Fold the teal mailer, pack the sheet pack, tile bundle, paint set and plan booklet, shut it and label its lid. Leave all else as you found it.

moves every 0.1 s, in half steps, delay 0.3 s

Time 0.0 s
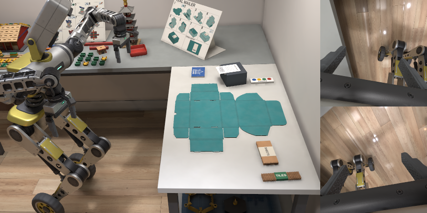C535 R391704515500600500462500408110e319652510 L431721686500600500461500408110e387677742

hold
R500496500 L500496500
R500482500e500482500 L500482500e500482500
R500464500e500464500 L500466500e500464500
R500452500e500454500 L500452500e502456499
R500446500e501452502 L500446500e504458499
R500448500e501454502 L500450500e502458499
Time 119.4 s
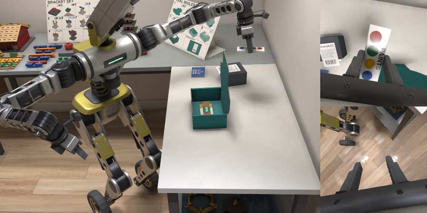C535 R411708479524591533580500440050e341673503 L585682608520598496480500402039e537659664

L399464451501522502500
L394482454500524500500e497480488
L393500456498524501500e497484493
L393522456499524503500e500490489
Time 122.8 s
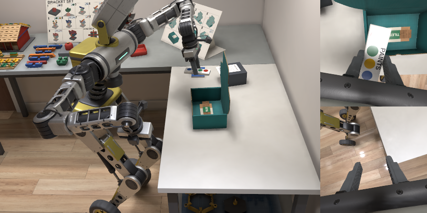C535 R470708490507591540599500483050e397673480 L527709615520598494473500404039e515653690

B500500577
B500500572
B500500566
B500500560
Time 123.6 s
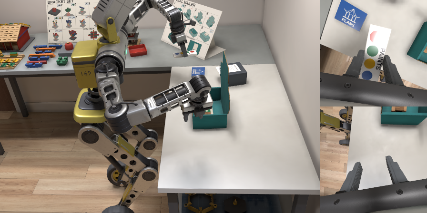C535 R517708523489591539596500527050e455673483 L514709660521598503517500401039e471653724

L501498497 B500500518
R499500496500502500500 B500500508
hold
L500500500
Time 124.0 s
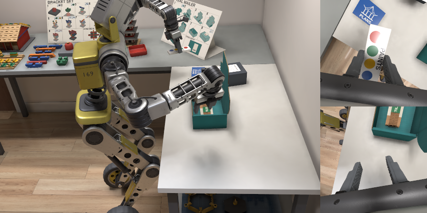C535 R526708535484591538593500538050e469673487 L507709671520598506528500404039e457653729

hold
hold
L514496475501516502500
L531494447502532506500
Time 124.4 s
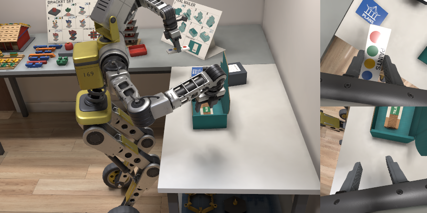C535 R527708536484591538592500538050e470673488 L507709672520598506529500404039e456653729

L543502419503546507500
L546514403501556508500
L540524394500566506500e579502426
L532530391500572504500e571510425
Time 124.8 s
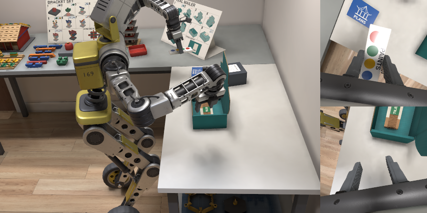C535 R527708536484591538592500538050e470673488 L511708665518598504514502401039e461652726

L523536390500580504500e564520428
L516540393498584505500e558532428
L510538395494586502500e550534429
L510536395494586500500e542534428
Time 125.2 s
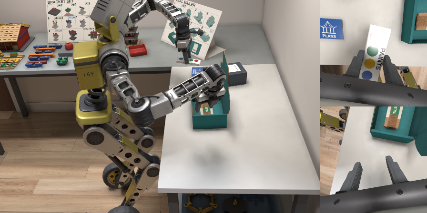C535 R527708536484591538592500538050e470673488 L519713642513599497465502406039e478653710

L517532395493582498500
L525530394493576498500
L535526392492568497500
L543526391493560494500
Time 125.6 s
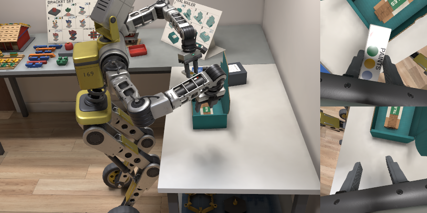C535 R527708536484591538592500538050e470673488 L522721619506599488417498445039e490659695

L550528399493550494500e513534390
L549532412494538496500e501528394
L532544449496522495500
L513558484
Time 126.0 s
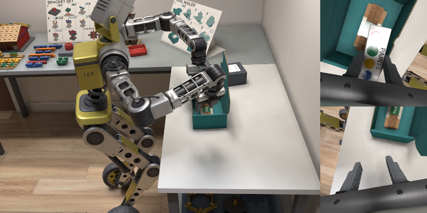C535 R527708536484591538592500538050e470673488 L530727596500598482401498490039e496668674

L505554502499500498500
L501546502
L501538502
L501534502
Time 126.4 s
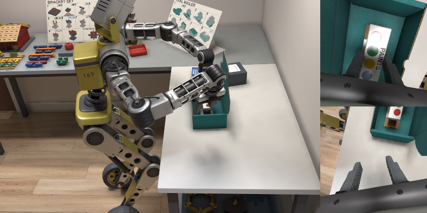C535 R527708536484591538592500538050e470674488 L535737587499598479400500504039e496675659

L501522502
L500510500500500500517
L500504500
hold
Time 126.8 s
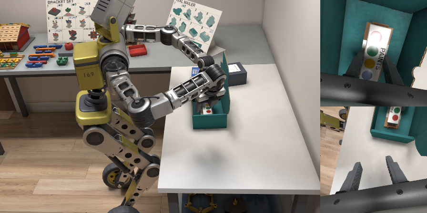C535 R527708536484591538592500538050e470673488 L535745587499598479400500504039e496680658

hold
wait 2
L500486500
L500468500
L501448502
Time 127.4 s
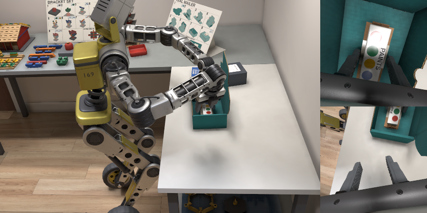C535 R527708536484591538592500538050e470673488 L535746587499598479400500504056e496681658

L499438509e503462514
L492442544e504460554
Re497496499 L483452584e501466596
L484468607e493474612
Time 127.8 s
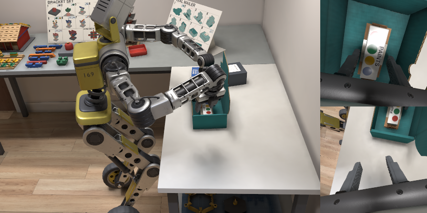C535 R527708536484591538592500538050e470673488 L535740587500598479400500504056e496678659

Re500504500 L487478610501502502512
L493488614501504502500
L500494620500504500513
L507508617501506502500
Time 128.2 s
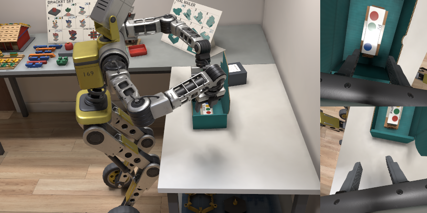C535 R527708536484591538592500538050e470673488 L533730602500598479400501504056e496671675

L513510611501506502512
L516514612500506500500
L516516618500506500507
L513518620500506500500e459508561
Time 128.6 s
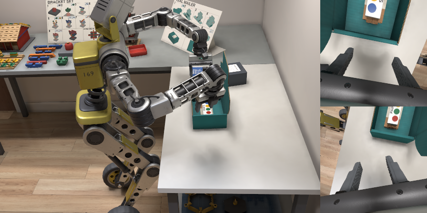C535 R527708536484591538592500538050e470673488 L532728627499598479400500507081e490670696

L507516617e458504557
L502514615502502499500e458508553
L498516615e460510546
L494516612e459504544
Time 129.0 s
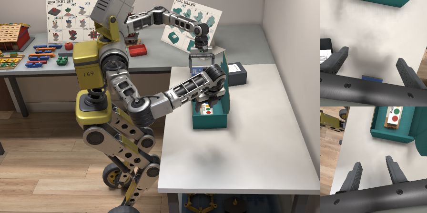C535 R527708536484591538592500538050e470673488 L535732651498598479401500511100e482673710

L494516605
L494516584
L496516555
L498510527
